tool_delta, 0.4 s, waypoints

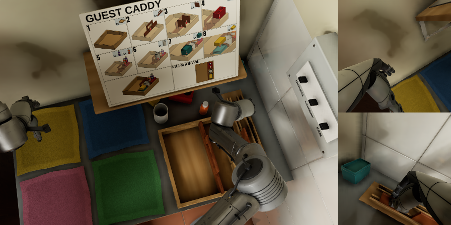R 279 1166 435, -5 98 20, 96 0 27, 0, tips 17 41 134, 21 57 136, 6 58 135, -11 58 132. L -429 983 324, 0 100 0, 32 0 -95, 104, tips 9 10 133, 25 -112 135, 6 -113 135, -11 -113 131. Base. Camera 2083, 1 94 34, 100 -1 0

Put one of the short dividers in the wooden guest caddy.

R500500500500500500499t502529487i501482493m500493497r500495498 L500500500500500500500
